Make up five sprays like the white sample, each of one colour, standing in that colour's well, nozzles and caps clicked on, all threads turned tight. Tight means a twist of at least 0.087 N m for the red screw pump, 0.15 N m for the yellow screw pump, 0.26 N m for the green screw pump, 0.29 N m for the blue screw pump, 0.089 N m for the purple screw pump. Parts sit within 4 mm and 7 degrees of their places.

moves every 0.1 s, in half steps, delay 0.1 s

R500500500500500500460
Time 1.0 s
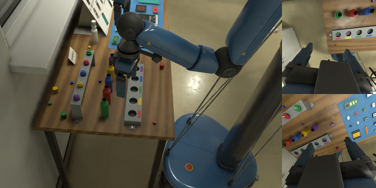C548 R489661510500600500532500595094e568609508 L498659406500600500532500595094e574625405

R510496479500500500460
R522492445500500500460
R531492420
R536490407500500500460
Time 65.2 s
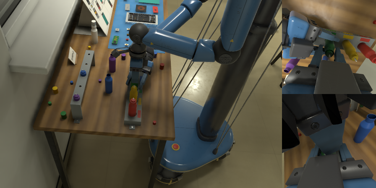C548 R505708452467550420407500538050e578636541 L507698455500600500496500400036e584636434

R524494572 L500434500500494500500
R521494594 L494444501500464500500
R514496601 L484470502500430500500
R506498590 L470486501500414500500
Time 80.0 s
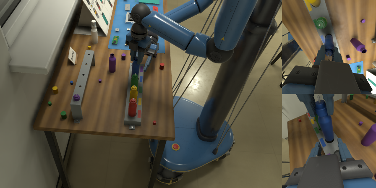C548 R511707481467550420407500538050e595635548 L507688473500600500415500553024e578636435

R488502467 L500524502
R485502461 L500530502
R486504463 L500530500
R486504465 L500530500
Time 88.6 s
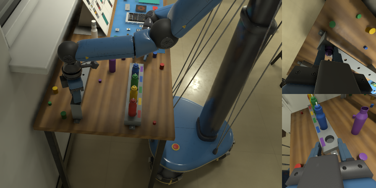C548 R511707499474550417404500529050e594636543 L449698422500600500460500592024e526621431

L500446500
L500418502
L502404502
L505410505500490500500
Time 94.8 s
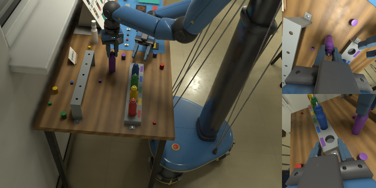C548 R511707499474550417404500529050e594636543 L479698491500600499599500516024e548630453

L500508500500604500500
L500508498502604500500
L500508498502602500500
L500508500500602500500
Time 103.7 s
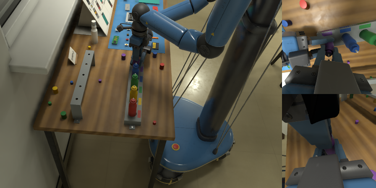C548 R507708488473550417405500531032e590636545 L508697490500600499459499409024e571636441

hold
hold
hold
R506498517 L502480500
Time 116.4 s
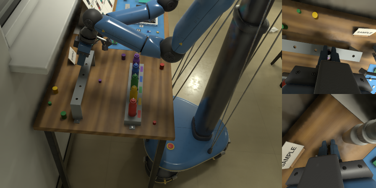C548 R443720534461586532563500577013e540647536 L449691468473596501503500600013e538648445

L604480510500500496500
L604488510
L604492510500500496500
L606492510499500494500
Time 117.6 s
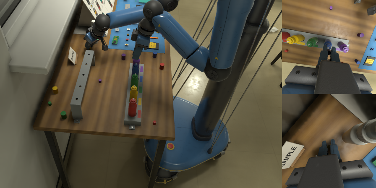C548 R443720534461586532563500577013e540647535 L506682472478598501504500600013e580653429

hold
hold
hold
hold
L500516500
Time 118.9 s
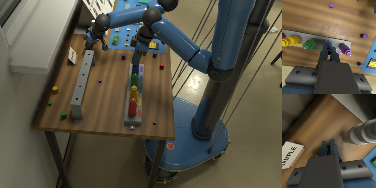C548 R443720534461586532563500577013e540647535 L506690472478598501503500600013e582652428

hold
hold
L502510498
L502504498
L502498498
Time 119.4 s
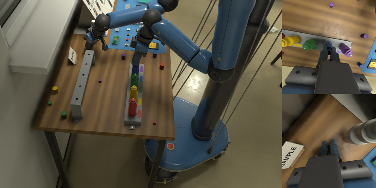C548 R443720534461586532563500577013e540647535 L506691472478598501503500600013e582652428

L500494500
L500492500
hold
hold
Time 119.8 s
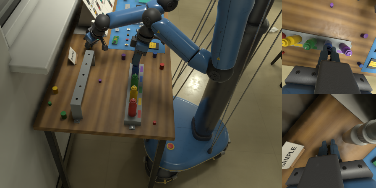C548 R443720534461586532563500577013e540647536 L506690472479598501504500600013e582652428

hold
R505478489500480498500 L500504500500500500513
R512458479502456498500 L500506500
R527454455502436500500
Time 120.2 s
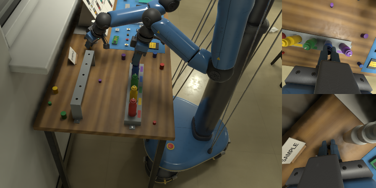C548 R444717532459587527555499584013e542648536 L505690472479598501504500600013e582652428

R544458430502422500500 L502496500
R555462415502420500500 L504476496500494502500
R560466408500426500500 L505458489500486504500
R562470406498430500500 L511468475501476508500
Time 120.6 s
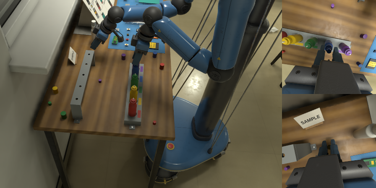C548 R454708517450587503502498600013e557652540 L506687472477597500500500600026e582652428

R560472406498432500500 L521488457501468510500
R562470406500432500500 L530502442499466510500
R563468404500430500500 L534512430497466510500
R561468402498430498500 L534520426497466510500
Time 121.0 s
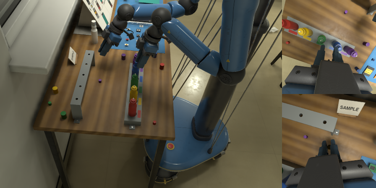C548 R467701496455587478452498588013e566653542 L511685461471596494477499597026e590650422

R561468402498430498500 L532526426497466508500
R561468404498430498500 L530534426497466508500
R562468406498430498500 L528538426495466509500
R562468406500430498500 L528540426493466509500
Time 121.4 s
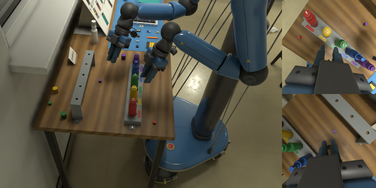C548 R480694475473586458414499552013e565653540 L518691444468593484452498588026e605644417

R564470406500430498500 L526542427493468509500
R564470408500432498500 L526544427493468507500
R564468408500432498500 L526546427493466507500
R564468410500432498500 L526548427491466505500
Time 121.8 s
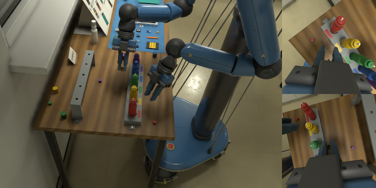C548 R494688455498587450400499502013e558652533 L523701428468590471432499573026e617638421

R561470414500434498500 L524546429491468505500
R550474430500446498500 L519538439493472505500
R538480449500460498500 L515528454494478503500
R521490473500478498500 L509514475
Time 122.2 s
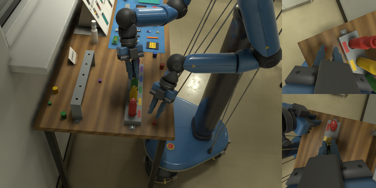C548 R506682438520587454409500459013e549648521 L528710414473587460417500556026e621637434

hold
R502498500 L500498500498500500500
hold
L500500500
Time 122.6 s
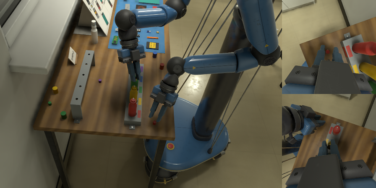C548 R507681436524586456412500453013e548646518 L529711412473587458415500553026e621638437

hold
hold
hold
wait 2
R498516500500498502500 L500518500
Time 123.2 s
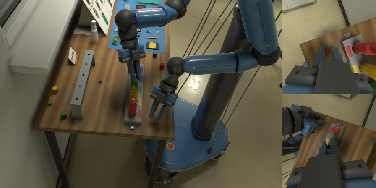C548 R507681435524586456411500454013e548646518 L529711412473587457415500553026e621638437

R498532498 L500536500
R500530498 L498540500
R500522500 L500534500
R500520500 L500518502
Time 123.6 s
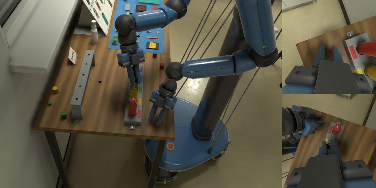C548 R507686435524587456412500453013e548646518 L528719412473586457415500553026e619639437

R500520500 L500504502
R500520500
R502522500
R502520500
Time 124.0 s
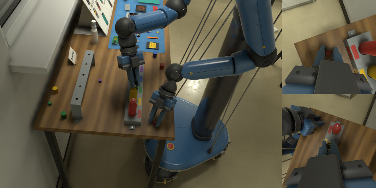C548 R507689435523586455412499453013e548646519 L529720412473586457415500553026e618639436

hold
hold
L500500498502500500474
hold
hold
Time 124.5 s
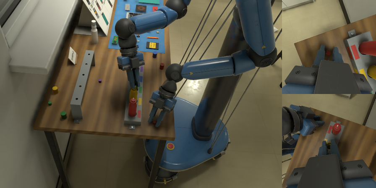C548 R507690435523586455412499453013e548646519 L529720412473587458415500553026e618639437

hold
hold
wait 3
R502510500
R502504502
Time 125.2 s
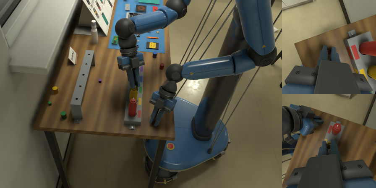C548 R507690435523586455412499453013e548646519 L529720412473587458415500553013e618639438

R500498502
R498492502
R498490500
R500494500
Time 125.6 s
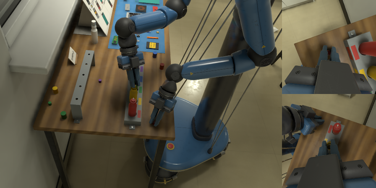C548 R507689435523587456412500453013e548647519 L529720412474587458415500553013e618639438

hold
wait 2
R500502500500500500513
R500506500 L498496500
L494468501
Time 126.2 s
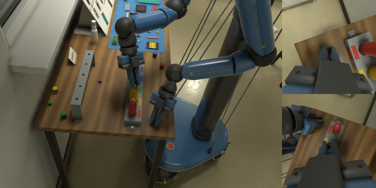C548 R507689435523587456412500453013e548646519 L529720412474587458415500553013e618639438

R500496500500502500500 L488436503
R496476502500512500500 L479418507498498498500
R491462507504524500500 L467414510
R470474522508546499500 L459412511498500496500
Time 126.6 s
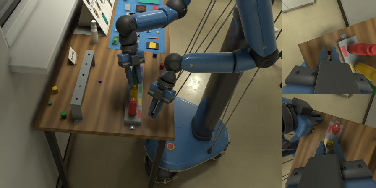C548 R506686436520587455409500459026e549647519 L525706413474587457415500553013e619639436

R450500536512564497500 L453414512
R435524550512574497500 L443420515
R426538557512576501500 L435430516500500502500
R426548559512576501500 L437450515
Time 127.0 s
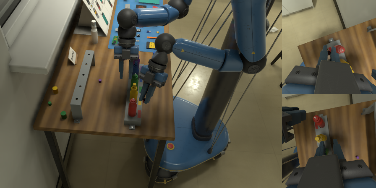C548 R495687445500590457400503507026e551648523 L514687416475587457415502553013e609644433

R426554557512576499500 L447468512502500502500
R430558554512576497500 L469484508
R432558554512574497500
R434558556509574495500 L500500500
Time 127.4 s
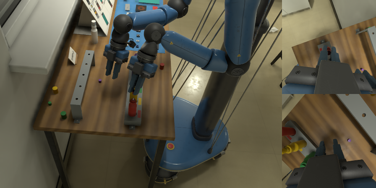C548 R479699457481594472420502561026e551649526 L504681418474587458415500553013e597649433

R436556556509572495500
R447548548507560495500
R460536537505544495500
R478518519504524498500
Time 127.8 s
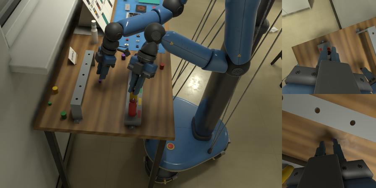C548 R467711468475596488458501591026e545647524 L505681418474587458415500553013e597649433

R493504505500508500500
hold
hold
hold
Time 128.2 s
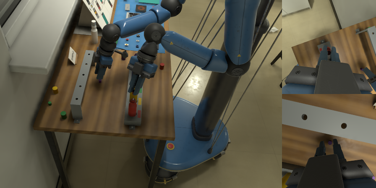C548 R465712470475596490465500594026e543646523 L505681418474587458415500553013e597649433

hold
hold
hold
hold
R500518500 L500516498
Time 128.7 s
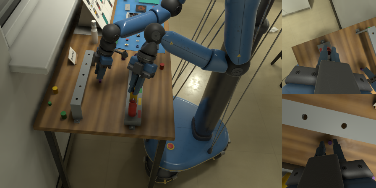C548 R465712470475596490465500594026e543646523 L505681418474587458415500553013e597649433

R500536502502500498500 L498530496
R500540502 L498528498500500502500
R498534500 L500520500
R500520500 L502518500
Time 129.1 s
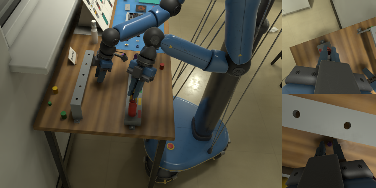C548 R465717470476597491465500594026e542645522 L504685418474587458415500553013e598649433

L502520500
L500520500
L500522498
L500520496500500498500
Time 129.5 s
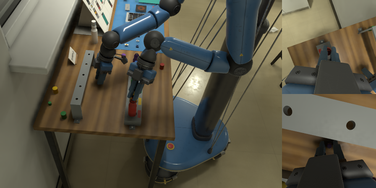C548 R465721470476597491465500594026e541645521 L504689418473586458415499553013e599649433

hold
hold
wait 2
R498502496
hold
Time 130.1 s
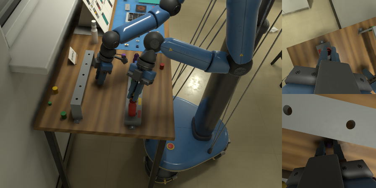C548 R465721470476597491465500594026e541645521 L504690418472586457415499553013e599649433

R498500498
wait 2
R498502500500500500474
hold
R500500498
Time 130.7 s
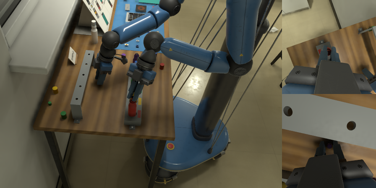C548 R465721470476597491465500594026e541645521 L504690418472586457415499553013e599649433

hold
hold
hold
hold
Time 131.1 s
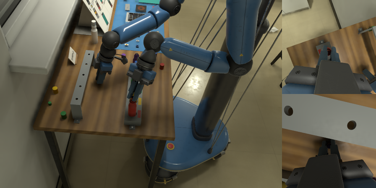C548 R465721470476597491465500594013e541645521 L504690418472586457415499553013e599649433

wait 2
L502510498
L502504498
L502498500
L500494500
L500494500
hold
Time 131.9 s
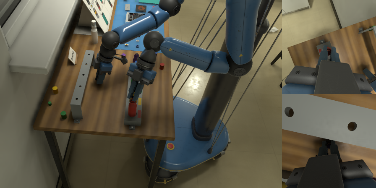C548 R465721470476597491465500594013e541645521 L504689418473587458415500553013e599649433

hold
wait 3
R500502502
hold
hold
